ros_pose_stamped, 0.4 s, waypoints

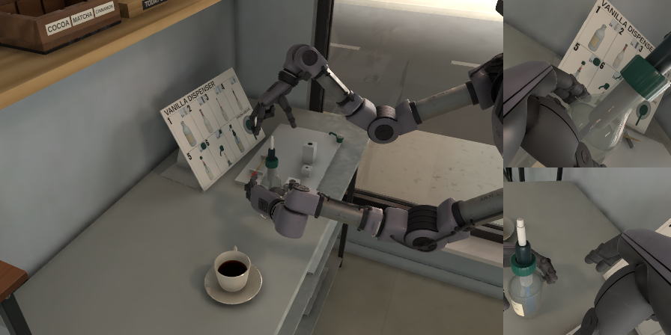R 655 -194 1029, -16 27 -95, 93 37 -5, 96, tips 15 -12 123, 26 106 124, 5 106 125, -11 40 66, -27 37 60. L 653 -90 895, -14 -95 -26, -99 14 0, 84, tips 15 3 124, 25 -96 126, 5 -96 125, -15 -96 122, -38 -94 107. Base. Camera 554 983 1694, 12 -82 -57, -99 -14 0
right_pose: {position: {x: 0.6546, y: -0.1935, z: 1.0291}, orientation: {x: -0.558, y: -0.815, z: -0.066, w: 0.145}}
right_gripper: {position: 0.0960}
right_thumb: {thumb_x: 0.0153, thumb_y: -0.0124, thumb_z: 0.1229}
right_index: {index_x: 0.0260, index_y: 0.1059, index_z: 0.1243}
right_middle: {middle_x: 0.0050, middle_y: 0.1060, middle_z: 0.1249}
right_ring: {ring_x: -0.0113, ring_y: 0.0403, ring_z: 0.0662}
right_little: {little_x: -0.0270, little_y: 0.0375, little_z: 0.0595}
left_pose: {position: {x: 0.6533, y: -0.0901, z: 0.8949}, orientation: {x: 0.520, y: -0.601, z: 0.397, w: 0.460}}
left_gripper: {position: 0.0842}
left_thumb: {thumb_x: 0.0147, thumb_y: 0.0032, thumb_z: 0.1242}
left_index: {index_x: 0.0250, index_y: -0.0959, index_z: 0.1256}
left_middle: {middle_x: 0.0050, middle_y: -0.0960, middle_z: 0.1254}
left_ring: {ring_x: -0.0152, ring_y: -0.0965, ring_z: 0.1215}
left_little: {little_x: -0.0379, little_y: -0.0937, little_z: 0.1073}
base: {forward: 0.0000, left: 0.0000, turn_left: 0.000}

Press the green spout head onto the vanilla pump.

right_pose: {position: {x: 0.6547, y: -0.1935, z: 1.0290}, orientation: {x: -0.558, y: -0.815, z: -0.066, w: 0.145}}
right_thumb: {thumb_x: 0.0155, thumb_y: -0.0118, thumb_z: 0.1232}
right_index: {index_x: 0.0259, index_y: 0.1052, index_z: 0.1243}
right_middle: {middle_x: 0.0050, middle_y: 0.1062, middle_z: 0.1249}
right_ring: {ring_x: -0.0111, ring_y: 0.0403, ring_z: 0.0661}
right_little: {little_x: -0.0270, little_y: 0.0371, little_z: 0.0603}
left_pose: {position: {x: 0.6503, y: -0.0392, z: 0.8947}, orientation: {x: 0.540, y: -0.582, z: 0.414, w: 0.446}}
left_thumb: {thumb_x: 0.0148, thumb_y: 0.0031, thumb_z: 0.1242}
left_index: {index_x: 0.0252, index_y: -0.0966, index_z: 0.1255}
left_ring: {ring_x: -0.0154, ring_y: -0.0969, ring_z: 0.1216}
left_little: {little_x: -0.0382, little_y: -0.0951, little_z: 0.1065}
base: {forward: 0.0065, left: -0.0033, turn_left: -0.067}
